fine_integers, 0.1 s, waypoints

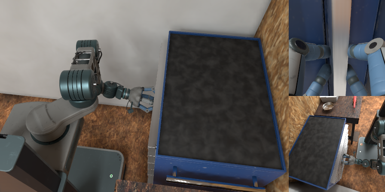R 369 -416 732, 0 -97 -24, 71 17 -68, 31, tips 0 -25 155, 26 0 156, 0 26 156, -25 0 155. Camera -330 -441 1819, 55 8 -83, 13 -99 -1
36934,-41597,73170,8318,19979,-15593,3146,0,-2472,15463,2559,0,15554,0,2574,15552,-2456,0,15455

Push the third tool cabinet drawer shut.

36881,-41620,73223,8426,20174,-15449,1883,0,-2579,15467,2675,0,15559,0,2693,15555,-2561,0,15459
